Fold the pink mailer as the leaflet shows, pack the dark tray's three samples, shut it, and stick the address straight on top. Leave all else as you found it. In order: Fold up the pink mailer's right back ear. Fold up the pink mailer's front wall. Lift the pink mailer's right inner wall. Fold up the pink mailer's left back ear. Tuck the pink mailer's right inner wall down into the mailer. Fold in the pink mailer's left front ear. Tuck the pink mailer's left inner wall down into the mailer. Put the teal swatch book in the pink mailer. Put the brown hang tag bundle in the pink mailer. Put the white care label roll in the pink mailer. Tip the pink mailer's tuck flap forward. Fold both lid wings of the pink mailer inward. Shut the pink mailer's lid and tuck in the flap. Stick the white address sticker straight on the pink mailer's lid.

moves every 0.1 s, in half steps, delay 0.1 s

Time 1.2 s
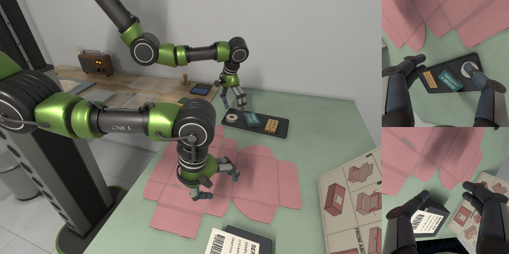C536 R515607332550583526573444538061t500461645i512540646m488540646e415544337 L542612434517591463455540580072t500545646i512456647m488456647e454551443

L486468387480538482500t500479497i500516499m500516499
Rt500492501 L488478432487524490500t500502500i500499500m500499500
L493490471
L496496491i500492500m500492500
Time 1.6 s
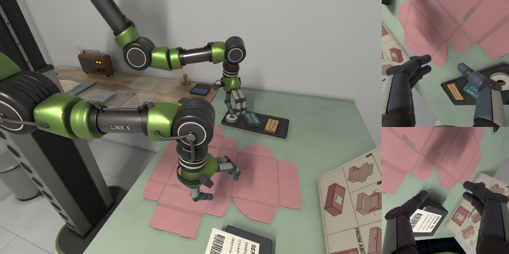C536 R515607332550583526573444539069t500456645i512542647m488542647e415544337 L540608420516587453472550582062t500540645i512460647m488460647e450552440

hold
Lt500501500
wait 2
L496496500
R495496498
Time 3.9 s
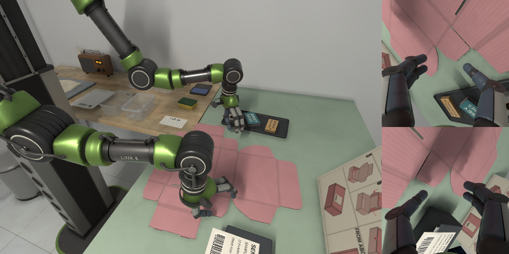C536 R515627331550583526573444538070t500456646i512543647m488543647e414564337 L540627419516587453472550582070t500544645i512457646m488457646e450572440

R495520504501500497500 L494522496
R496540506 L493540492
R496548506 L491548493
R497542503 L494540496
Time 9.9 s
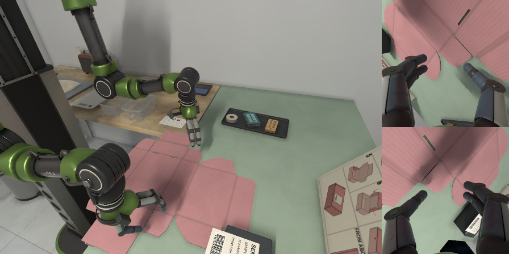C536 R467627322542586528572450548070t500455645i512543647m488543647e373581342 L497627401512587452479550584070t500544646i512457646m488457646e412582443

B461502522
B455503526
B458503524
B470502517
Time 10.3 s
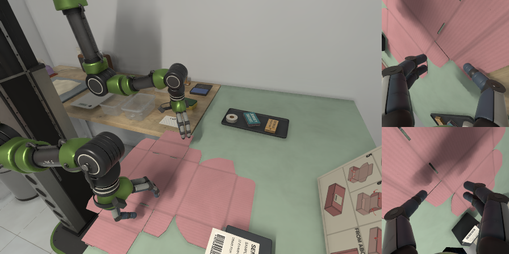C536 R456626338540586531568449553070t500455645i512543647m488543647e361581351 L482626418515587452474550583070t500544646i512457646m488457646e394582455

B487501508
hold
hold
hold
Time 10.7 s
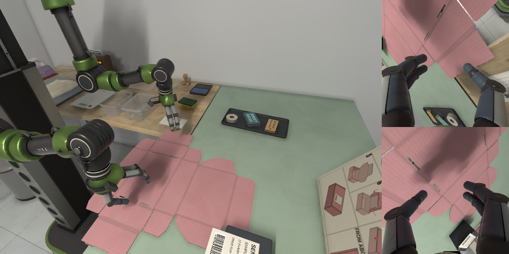C536 R454627342539586532567450554070t500455645i512543647m488543647e360581352 L477627423516587453472550582070t500544646i512457646m488457646e391582457

hold
hold
hold
hold
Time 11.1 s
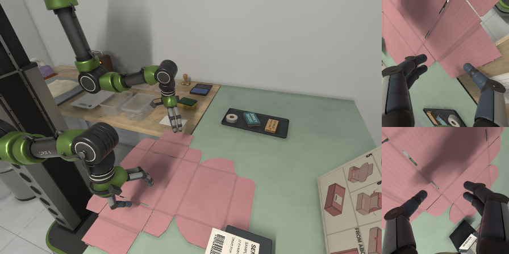C536 R454626342540586532567449554070t500455645i512543647m488543647e360581353 L477626423516587453472550582070t500544646i512457646m488457646e390582457

hold
hold
hold
hold
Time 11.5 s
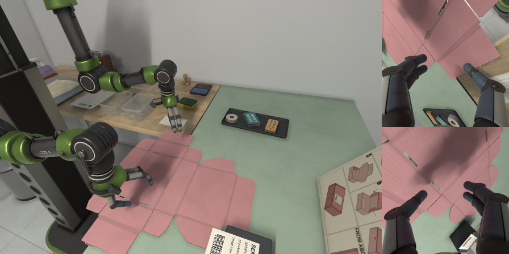C536 R454627342539586532567450554070t500455645i512543647m488543647e360581352 L478627423516587453472550582070t500544646i512457646m488457646e391582457

hold
R527496464508486488500 L460498479490530502500
R558494428517474476500 L422500455480562504500
R580492396524464467500 L396504442474586504500
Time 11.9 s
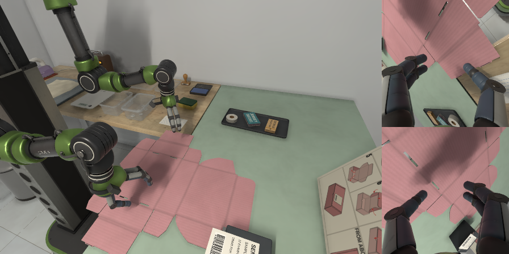C536 R456627340540584535564447556070t500455645i512543647m488543647e363581351 L474627421512585449478552583070t500544646i512457646m488457646e388583458

R584492386524460463500 L394510443471590503500
R585494383526460462500 L417524457477566502500
R588498389523460461500 L445538474487538501500
R586508407522464463500 L474536489494516500500
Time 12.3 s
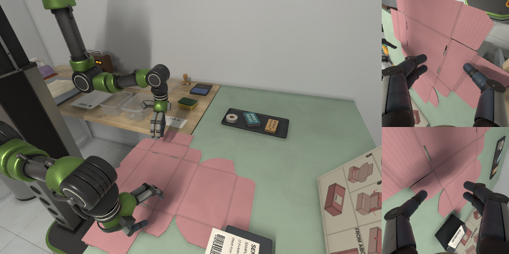C536 R471626323545569557538428558070t500455645i512543647m488543647e377575339 L459629412485577439513563576070t500544646i512457646m488457646e382583460

R585518426519468467500 L488526496
R574524448515474473500 L496516500
R550516468510484481500 L498510501
L498510501
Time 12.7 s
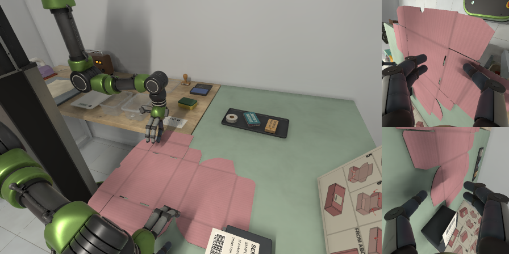C536 R484628311544553572514417553070t500455645i512543647m488543647e392564325 L457633411483577438516564575068t500543646i512457646m488457646e381583460

hold
Lt500504500
L497506499
Lt500505500
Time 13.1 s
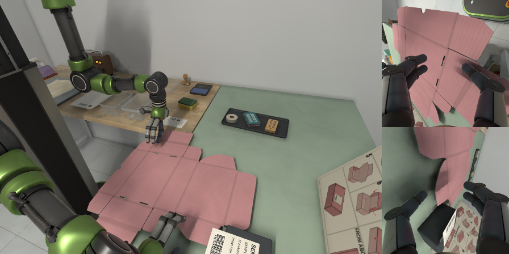C536 R486629310544551573511416552070t500455645i512543647m488543647e393563324 L457634412483577438517564575067t500541645i512457646m488457646e381583460

hold
Lt500506500
hold
R499498503 Lt500506500
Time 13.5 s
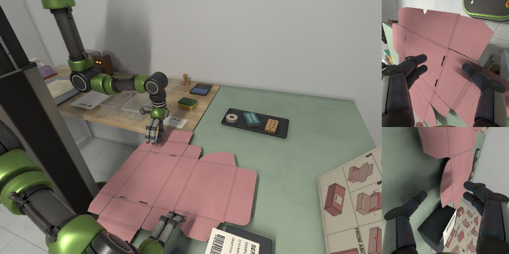C536 R486629310545551573511416553070t500455645i512543647m488543647e393563324 L457634411483577438517564575068t500542645i512457646m488457646e381583460

R509502529 Lt500507501
R525508563
R537508595 Lt500507501
R542504608 Lt500503500i500502500m500502500
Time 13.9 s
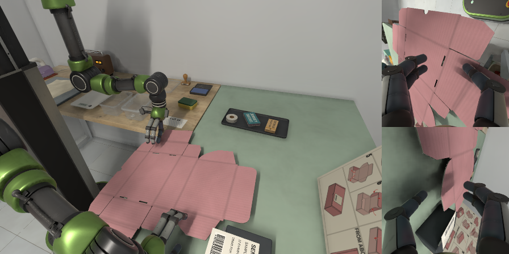C536 R488630316545551573511416553070t500455645i512543647m488543647e394564328 L457634411483577438517564575069t500543646i512457646m488457646e381583460

R532500588 L504486499499496498500t500491500i500510500m500510500
R517500554 L512464493498492494500t500488500i500512500m500512500
L515456473497488493500t500488500i500512500m500512500
L513464450496488491500t500488500i500512500m500512500
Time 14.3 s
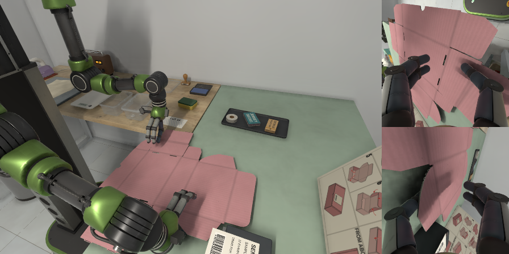C536 R493630329544552573511416553070t500455645i512543647m488543647e394565333 L458631411486577438516564575051t500534646i512466647m488466647e381583460

Rt500501500 L507482429498486488500t500495499i500504500m500504500
L504494417498486488500t500499500
L503502413498486488500t500496499i500503499m500503499
L502504411496486489500t500485496i500512497m500512497
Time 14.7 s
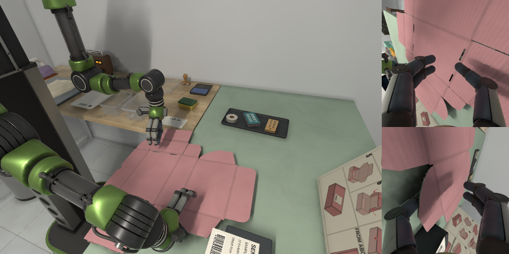C536 R493630329545551573511416552070t500456645i512543647m488543647e394565333 L460628399495577436514564576038t500528645i512473647m488473647e383583460

L501504409496486489500t500497500i500504500m500504500
L501504409496486489500t500493498i500506499m500506499
L501504409498486488500t500505502i500497501m500497501
L502504411498486488500
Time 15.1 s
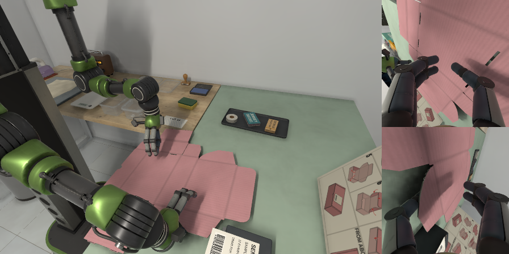C536 R493630329545551573511416553070t500456645i512543647m488543647e394565333 L461629384505576435512564576022t500519644i512480645m488480645e386583457

Rt500501501 L502516422496488491500t500505502i500497501m500497501
L502532444497492493500
R490478506493494488500 L500542466
R475448512482486470500 L499544486
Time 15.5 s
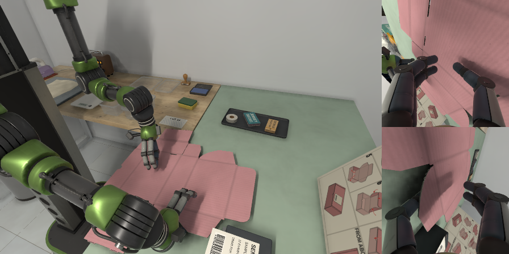C536 R493630329545551573511416553070t500456646i512543647m488543647e393566333 L462633372513575435511564576029t500524646i512477646m488477646e389582454

R456426519474478456500 L499534496499498498500
R439416526470476450500t500500499
R430420529468478450500t500501499 Lt500505501
R422428532469484454500 Lt500508502
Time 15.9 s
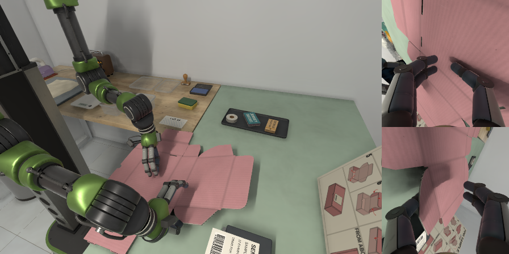C536 R487620332548551571486424564072t500454646i512543647m488543647e376576341 L462637371515574435511565576023t500517643i512477646m488477646e389582454

R417438534471490458500 L497510499t500510503
R410446539473496463500t500504500 Lt500512504
R405458543474502467500 Lt500513504
R402470545473504470500t500505500 Lt500514504
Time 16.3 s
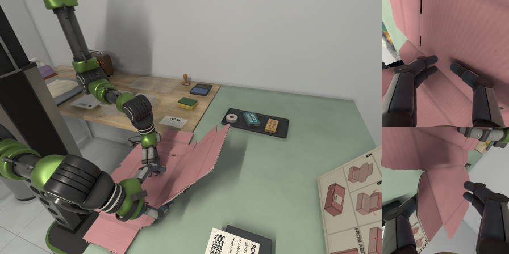C536 R473610337556551565467442574072t500454645i512543647m488543647e355582351 L462637371515574435510565576024t500518643i512477646m488477646e389582454

R400482547474504472500 Lt500515504
R400494545475504475500t500506500 Lt500515503
R422500537483502483500 Lt500515503
Rt500503500i500498500m500498500 Lt500515503
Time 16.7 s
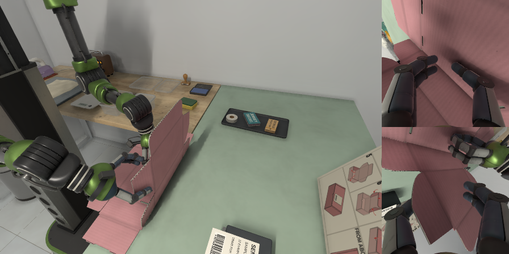C536 R458608343566551556461459582070t500456645i512543647m488543647e333582361 L462637371515574434511565575026t500521645i512477646m488477646e389582454

R509500496503500501500t500499500i500495500m500495500 Lt500516503
R563500469516498513500
R601508450526496522500i500495500m500495500 Lt500517503
R617520442531494531500t500506500i500497500m500497500
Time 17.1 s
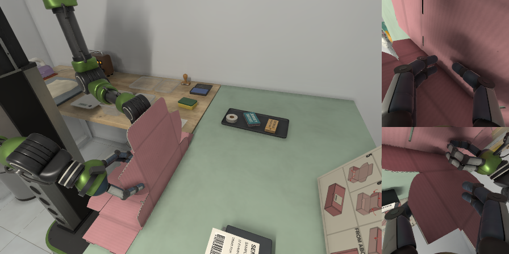C536 R460608343565550558461457581066t500455645i512539647m488539647e342583357 L462637371515574434511565575027t500522645i512477646m488477646e390582454

R609540438533494534500t500517498i500490499m500490499
R591556437532498539500t500528494i500482496m500482496 Lt500518503
R559574436531504542500t500499500i500501500m500501500
R527586438531512546500t500492502i500507501m500507501 Lt500519503
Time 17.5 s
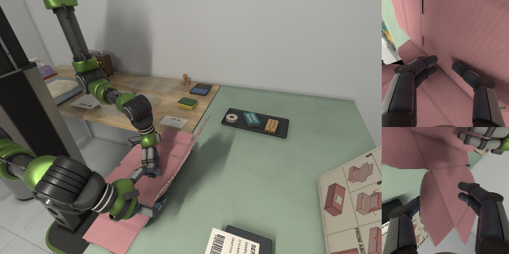C536 R477615333553549569470436570034t500475643i512526645m488526645e367579344 L462637371515574434510565575027t500522645i512477646m488477646e389582454

R505572453523514536500t500488503 Lt500520503
R498544473513510523500t500496501 Lt500520504
Rt500499500
hold
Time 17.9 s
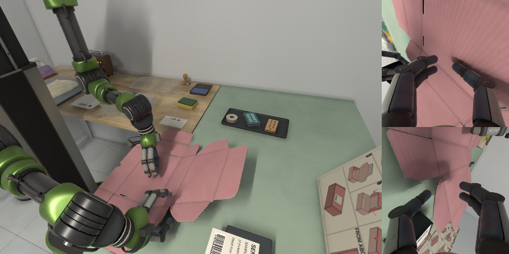C536 R478626326548550572486423562055t500463646i512535646m488535646e374576339 L462636370515574434510565575028t500523645i512477646m488477646e389582454

Lt500520503
hold
hold
Lt500521503
R503500501
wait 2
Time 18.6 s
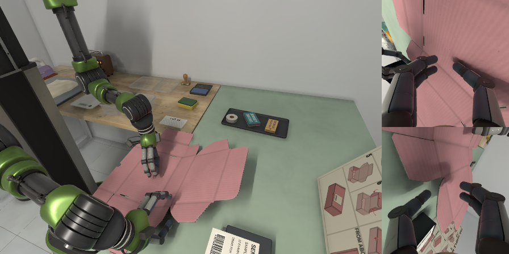C536 R478626325548550572487423562055t500463645i512535646m488535646e375576339 L462636370515574434510565575029t500523646i512477646m488477646e389582454

Lt500522502
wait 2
R485512506501496514500
R472524511503492529500 Lt500522503
R460532513503490542500
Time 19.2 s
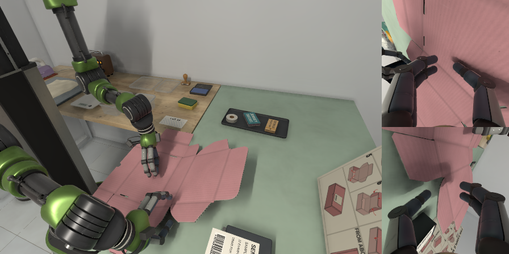C536 R477627326545552573490422562055t500463645i512535646m488535646e376576338 L462636370515574434511565575029t500524645i512477646m488477646e390582454

R456530515504490543500
R455506517500494534500
R456480524496500523500
R461456532492504514500 Lt500523503
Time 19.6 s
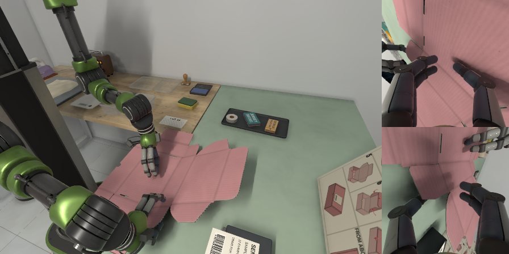C536 R470631328531559575504421561055t500463645i512535646m488535646e378575338 L462636370514574434510565575029t500524645i512477646m488477646e389582454

R467450543489506511500
R479452556488506509500t500501500
R489460566490506508500
R500472573490506508500t500502500
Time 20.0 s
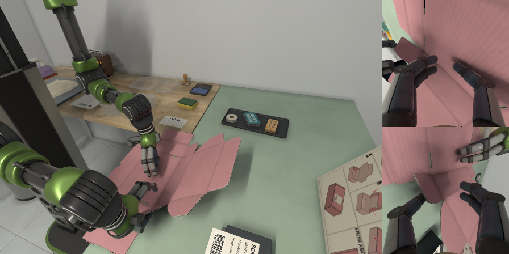C536 R465623335529565570511425565057t500462646i512535646m488535646e372578344 L462636370515574434511565575030t500524645i512477646m488477646e390582454

R510484575490508508500
R523498575490508508500t500503500
R533510573490508508500
R542524563490508508500
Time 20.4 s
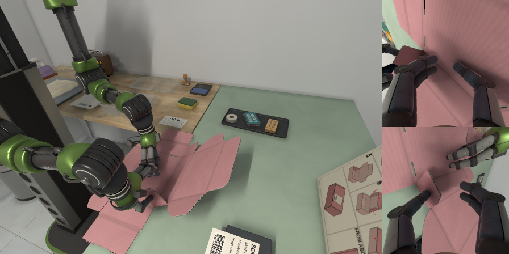C536 R467621346529570565517429569056t500463646i512535646m488535646e372578348 L462636370515574434510565575030t500524645i512477646m488477646e390582454

R544534554490508508500
R533530536
R515514518
R487490488503498497500
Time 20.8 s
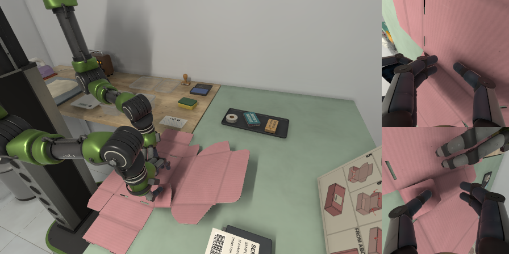C536 R473626354529574560522434571054t500464646i512535646m488535646e377577350 L462636370514574434510565575029t500524645i512477646m488477646e390582454

R465470464509494495500
R453466441512492491500
R456474425513490490500t500499500 L500510504
R465490415513490489500 L497490493
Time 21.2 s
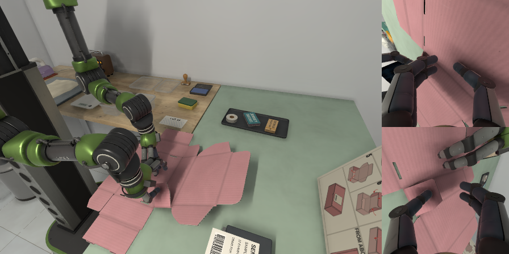C536 R468622348529571564518430569054t500465645i512535646m488535646e372578348 L462636370515574434510565575030t500524645i512477646m488477646e390582454

R469504415512492491500t500495500i500504500m500504500 L496468480503506501500
R442508443510502494500t500491500i500508500m500508500 L505464481510530505500t500521502
R403506478509516496500i500507500m500507500 L515474490518556508500t500514500
R371504509508526499500 L519498499521562509500t500504499
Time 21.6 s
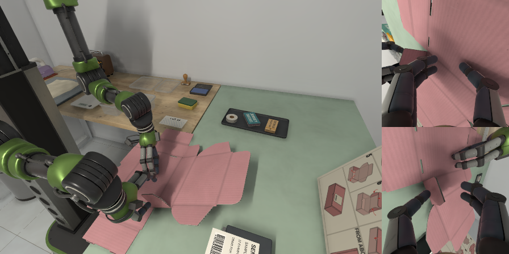C536 R462622336531565570513425564065t500459646i512540646m488540646e366580346 L462632368508576436516563576048t500543648i512477646m488477646e394582449

R360502531509530501500 L514518503518552508500t500488499
R365502555509532501500 L508534503512532504500t500481498
R371502572510532503500 L503538503t500483498
R378506584508532503500 L501530502t500488498
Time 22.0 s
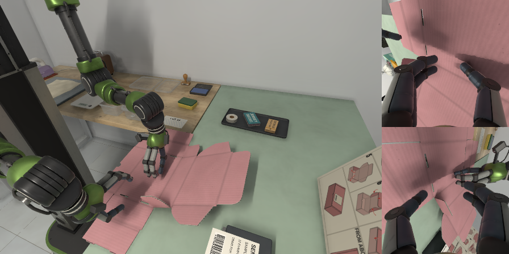C536 R440623341542562566524422558070t500456645i512543646m488543646e342583357 L464635368488582444534557575036t500530646i512477646m488477646e401580444

R382508589510532503500 Lt500494499
R393512595509532501500
R409516602509532501500 Lt500502501
R437524615509532501500 L497504497t500505502
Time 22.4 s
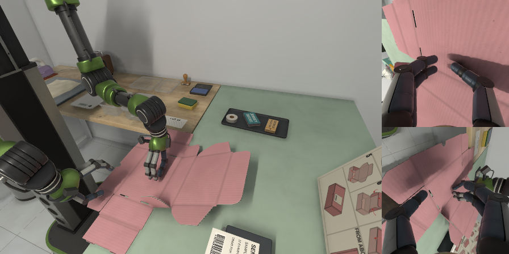C536 R422624356553560560535420549070t500456645i512543646m488543646e317578368 L464638368487582444535556575024t500518644i512477646m488477646e401580444

R464532623509530501500 Lt500506502
R485548615509524501500 Lt500507502
R500560601507518502500 Lt500508502
R520562580 Lt500509503
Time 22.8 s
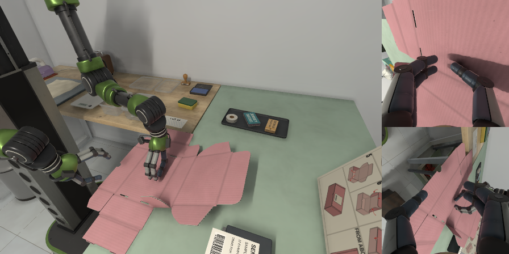C536 R416630374562558553543418539070t500456645i512543646m488543646e303573358 L464638368488582444535556575024t500519644i512477646m488477646e401580444

R540556564 Lt500510503
R563536553 Lt500510503
R573518545t500504500i500496500m500496500 L497506499498500501500t500511503
R557504531500500500500t500505500i500495500m500495500 Lt500512503
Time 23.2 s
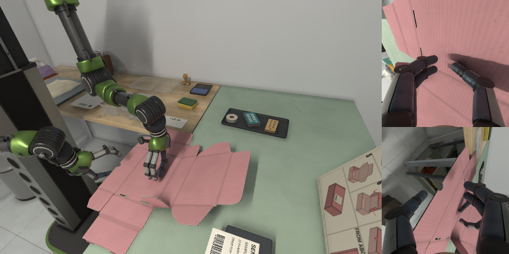C536 R423638385564557552544418536070t500456645i512543646m488543646e313577351 L464637368488582445535556575025t500520644i512477646m488477646e401580444

R532496516t500505500i500495500m500495500
R510490503t500501500i500499500m500499500 Lt500513503
R500482500497498499500t500508499i500495500m500495500 Lt500514503
R496468501486486492500t500517497i500488499m500488499 Lt500515504
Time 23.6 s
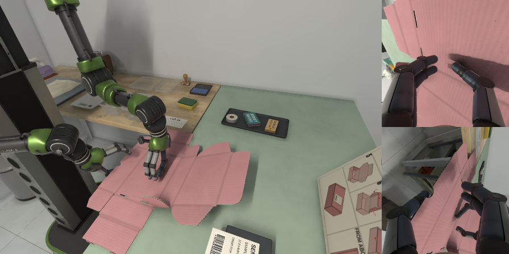C536 R428638387564557552544418536062t500459645i512538646m488538646e316578351 L464637368487582444535556575026t500521644i512477646m488477646e401580444

R496454506473472487500t500526494i500481497m500481497 Lt500515504
R503442507465460481500t500498501i500501500m500501500 Lt500515504
R513436506460454481500t500489502i500508501m500508501 Lt500517504
R526440501460452479500t500486503 L497516499t500518504
